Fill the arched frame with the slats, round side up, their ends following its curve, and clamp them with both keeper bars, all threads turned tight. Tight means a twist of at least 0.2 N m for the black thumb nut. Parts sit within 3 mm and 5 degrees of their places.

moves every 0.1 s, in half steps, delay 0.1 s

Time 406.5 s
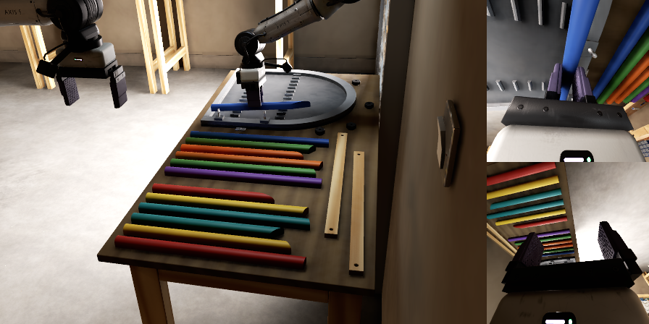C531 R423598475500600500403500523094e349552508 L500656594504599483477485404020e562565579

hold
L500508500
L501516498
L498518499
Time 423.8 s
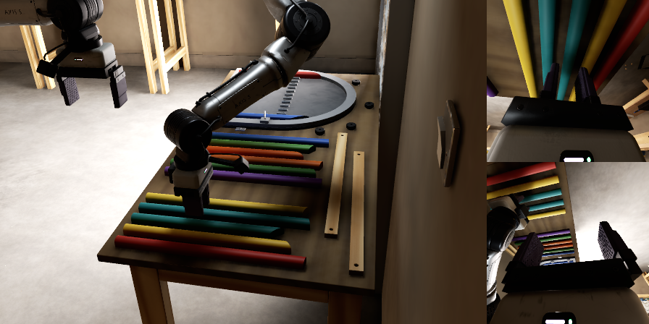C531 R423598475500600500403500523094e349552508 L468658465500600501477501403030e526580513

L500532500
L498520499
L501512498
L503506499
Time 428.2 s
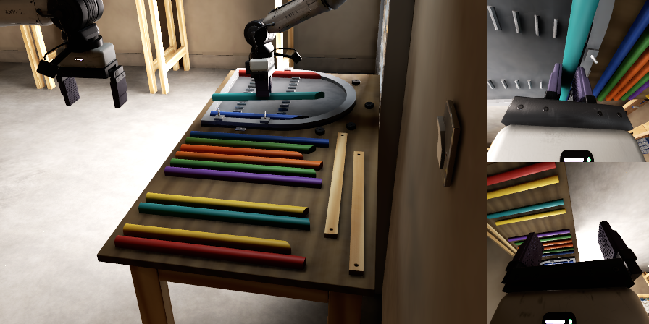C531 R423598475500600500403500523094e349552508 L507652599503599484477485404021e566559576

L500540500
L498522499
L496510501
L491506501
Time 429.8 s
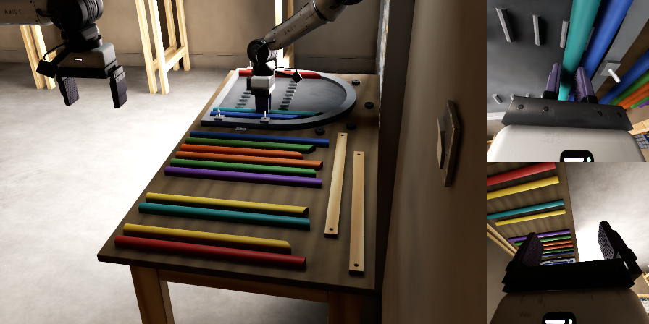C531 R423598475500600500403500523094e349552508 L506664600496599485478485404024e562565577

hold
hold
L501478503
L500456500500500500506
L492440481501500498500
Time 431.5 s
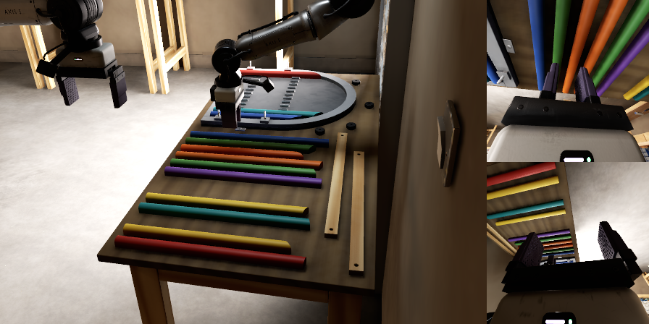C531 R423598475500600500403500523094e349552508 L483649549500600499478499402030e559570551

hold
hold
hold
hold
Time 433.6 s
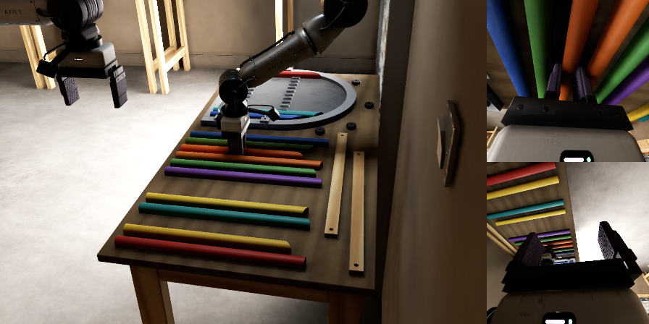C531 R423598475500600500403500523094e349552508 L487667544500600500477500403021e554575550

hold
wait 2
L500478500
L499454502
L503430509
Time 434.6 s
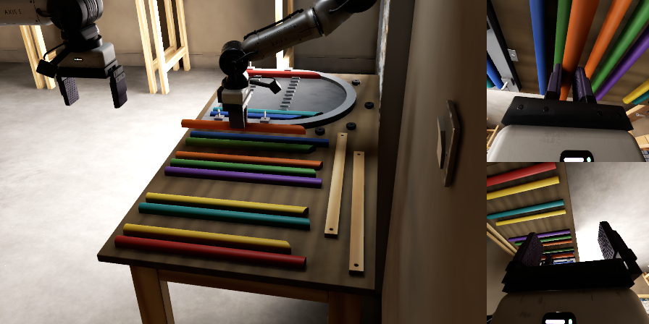C531 R423598475500600500403500523094e349552508 L489650552500600500477501403021e561566550

L530496602503500497500
L530498602
L530498602503500497500
L530498602505500497500
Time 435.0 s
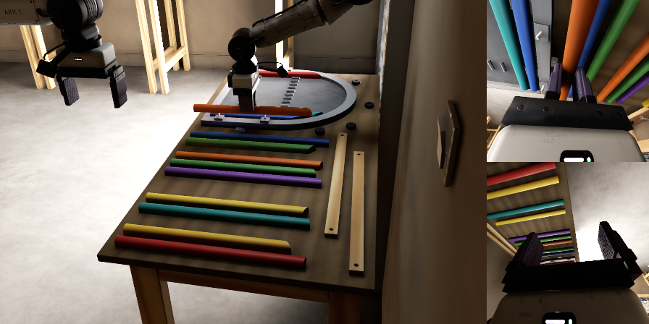C531 R423598475500600500403500523094e349552508 L496649575502600503478503403021e565563560

L531498600
L530496602503500499500e506492535
L530496602503500497500
L529498600505500497500
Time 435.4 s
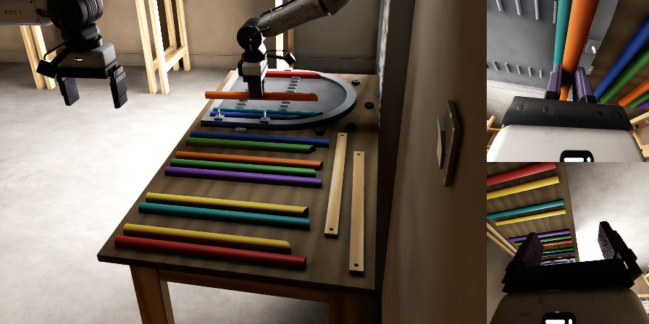C531 R423598475500600500403500523094e349552508 L502648597504600505478506403021e566560569

L531498600505500497500
L531496600503500497500
L529496601503500497500
L529498601
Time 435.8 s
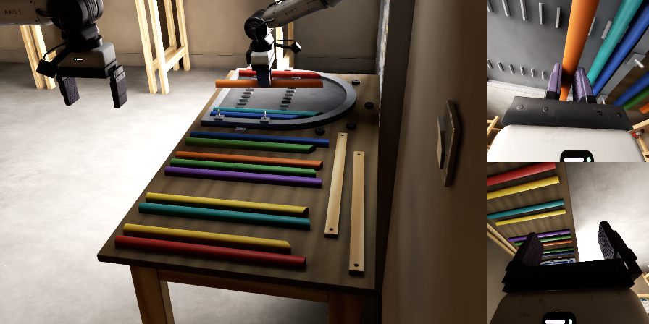C531 R423598475500600500403500523094e349552508 L509648620506600508478509403021e566559578

L530498602503500499500
L531496600505500497500
L531496600e484502543
L531496600503500497500
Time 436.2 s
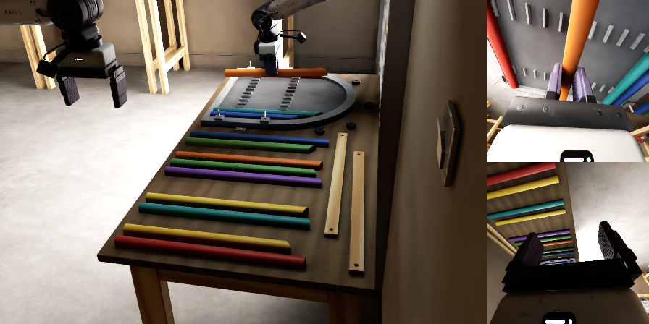C531 R423598475500600500403500523094e349552508 L515647642507599510478511403021e564558589

L529498600503500497500
L528498597505500497500
L526504588505500497500
L521524566
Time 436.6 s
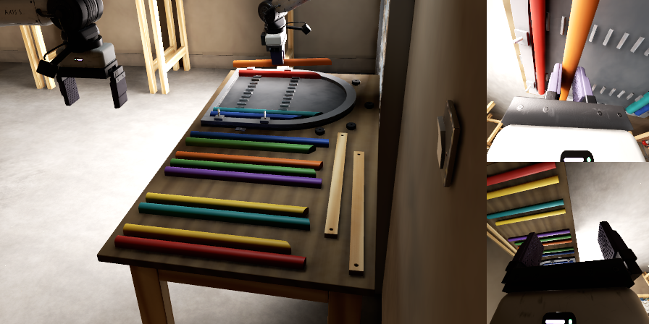C531 R423598475500600500403500523094e349552508 L521647664509599512478514403021e559559600

L512542542
L505552516
L501552503
L499540497
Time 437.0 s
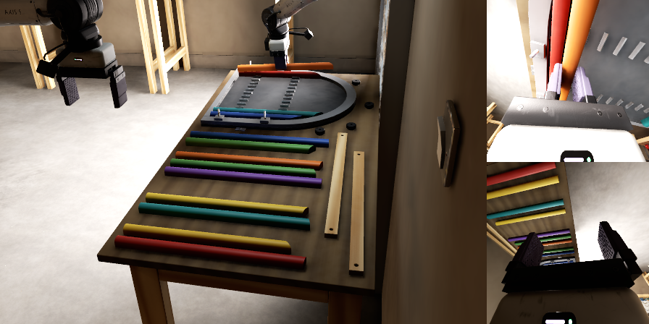C531 R423598475500600500403500523094e349552508 L524656672509599513479515403021e553563607

L498524499
L496512501
L491506501
L491504501
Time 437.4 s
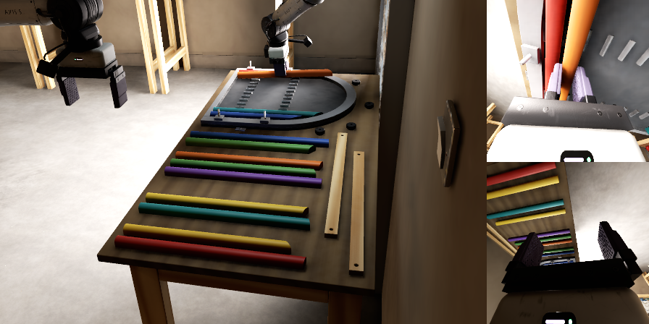C531 R423598475500600500403500523094e349552508 L523661672509599513479515403021e549566608

L496506501499500502500
L496508501501500504500
L496510501502500507500
L497510501502500507500
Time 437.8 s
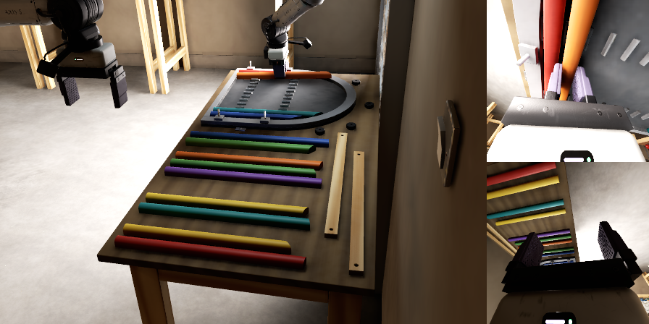C531 R424598475500600500403500523094e349552508 L523663672507599514478515404021e548567608

L497508501502498507510
L497504501501498503503
hold
hold
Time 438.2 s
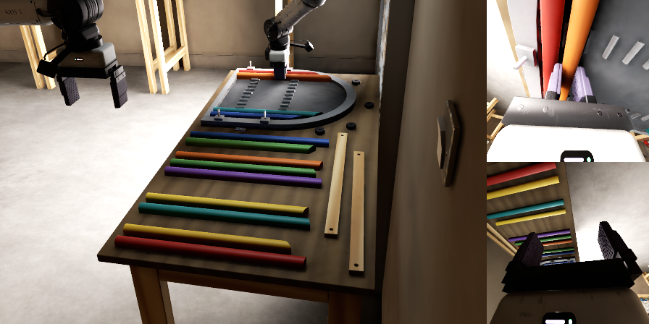C531 R424598475500600500403500523094e349552508 L523664672504599515478515404021e548567608

hold
hold
hold
L497480501e509496490
L497456495499500502507
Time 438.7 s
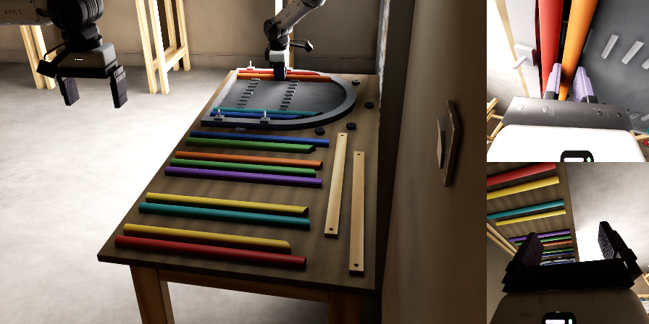C531 R424598475500600500403500523094e349552508 L523664672504599515478515404023e548567608

L495440475
L487436454
L475460427497500501500
L468486404496500501500
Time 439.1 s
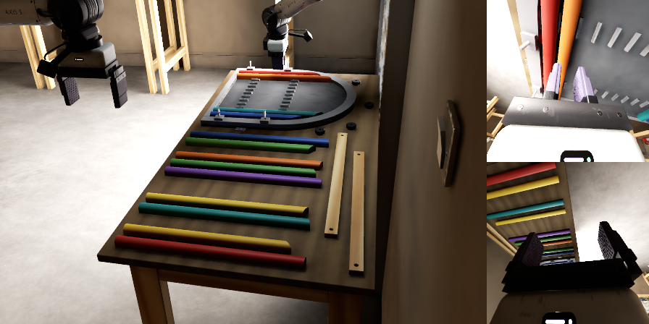C531 R424598475500600500403500523094e349552508 L521652667503599515478515404025e556562602

L465500392494500500500
L464500394
L466500397496500501500e515504446
L466500395495500503500e513506447
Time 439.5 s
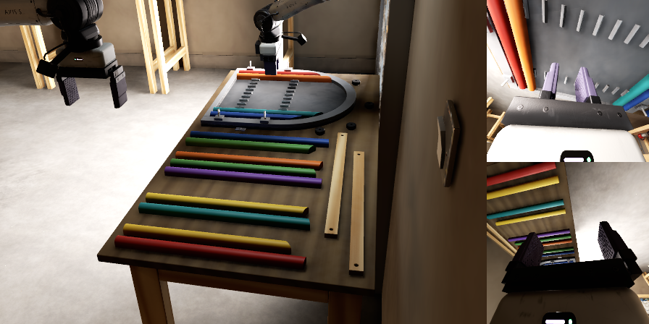C531 R423598475500600500403500523094e349552508 L514650645503599512478512403030e562560592

L464500394495502503500e511504451
L464500396496502501500e506506454
L464500396496500501500
L466500395496500501500
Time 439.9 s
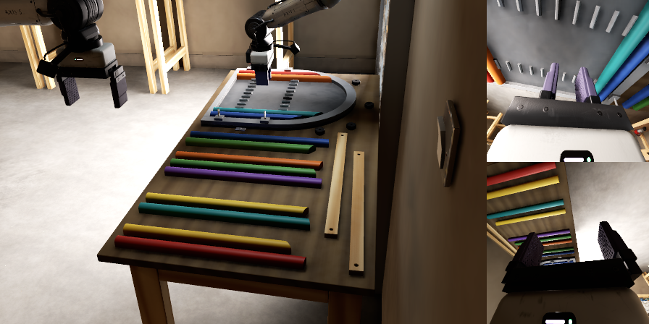C531 R424598475500600500403500523094e349552508 L506650622502600509477509403030e564561580

L466500397496500501500
L466500397495500503500
L464500396
L466498397496500501500
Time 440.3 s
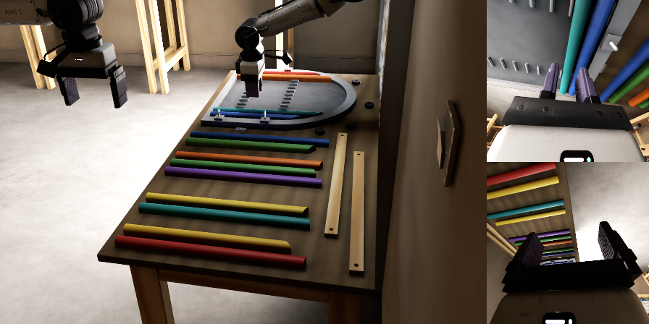C531 R423598475500600500403500523094e349552508 L499650599501600505477505403030e564563571

L466498397496500501500
L464500396496500501500
L466500397496500501500e486518451
L466500403496500501500
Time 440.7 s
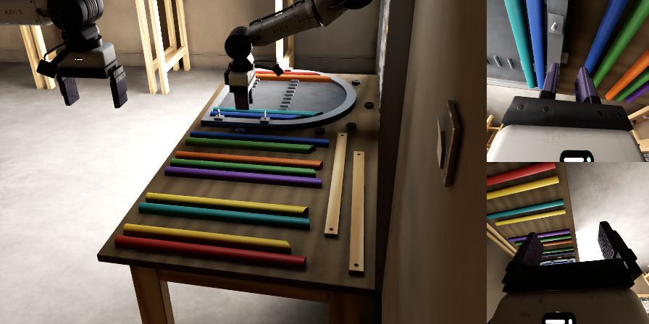C531 R423598475500600500403500523094e349552508 L491649576501600502477503403030e563566562

L475498421
L482498446497500501500
L490500472
hold
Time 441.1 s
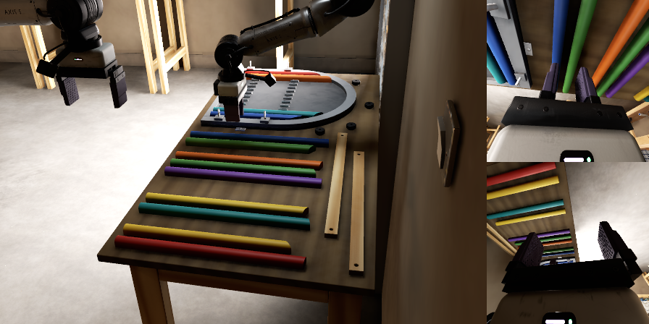C531 R423598475500600500403500523094e349552508 L485649558500600500477500403030e560569554

hold
hold
L508518494
L516536488
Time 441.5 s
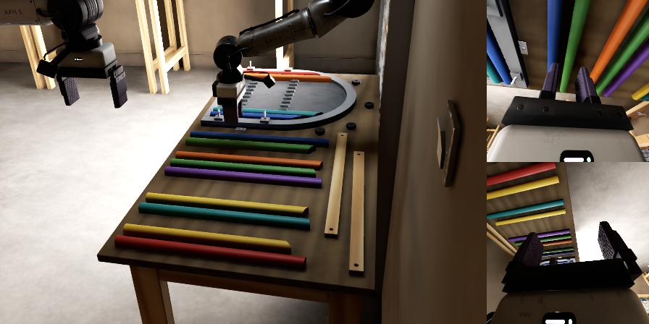C531 R423598475500600500403500523094e349552508 L485650557500600500477500403030e559569553

L519546487
L518548489500498500500
L513548494
L505542497
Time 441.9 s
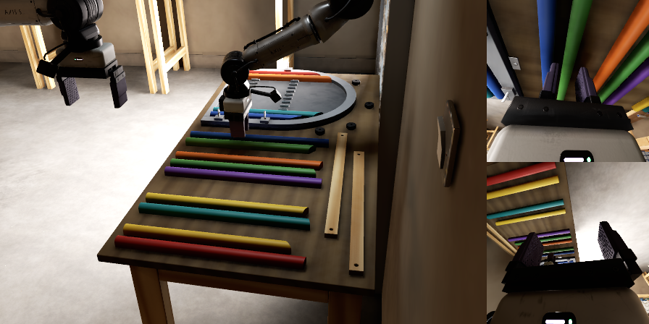C531 R423598475500600500403500523094e349552508 L489660554500600500478500403030e559570553

L500532500
L500520500
L500512500
L500506500
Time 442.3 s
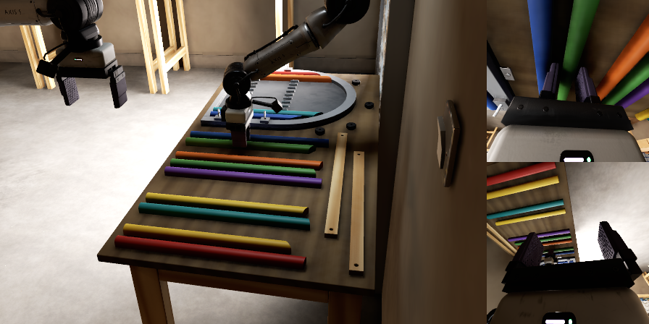C531 R423598475500600500403500523094e349552508 L490666554500600500478500403030e557573554

hold
hold
L500500500500500500469
hold
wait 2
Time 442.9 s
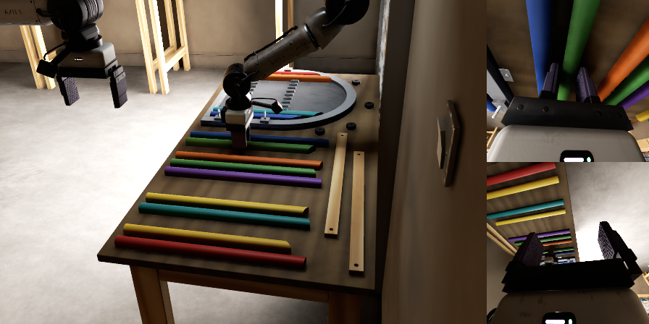C531 R423598475500600500403500523094e349552508 L489667554500600500478500403030e556573554

hold
hold
hold
hold
L500482500
